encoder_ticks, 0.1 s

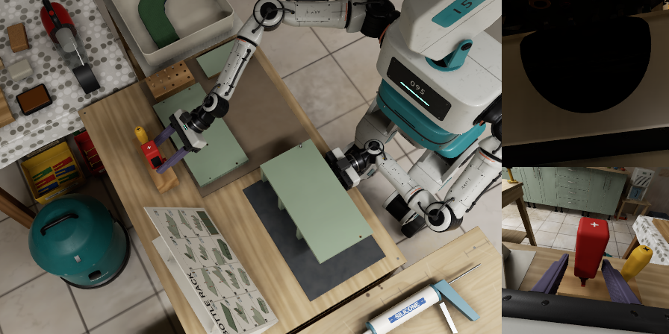R joints 99 45 -122 69 39 -29 -99, 771 -421 140, 85 -18 -50, -20 -98 0, 68. L joints 45 10 -105 99 -49 -87 101, 484 -68 59, 98 -21 0, 21 98 0, 16. Torso joints 329. Base. Camera 937 314 1628, -22 -32 -92, -75 66 -5
3169,2560,656,2830,2494,1723,918,68,2565,2164,856,3170,1496,1055,3201,16,329,0,0,2048

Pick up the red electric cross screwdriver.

3158,2545,656,2799,2501,1737,914,68,2564,2163,857,3170,1495,1053,3200,0,329,0,0,2048
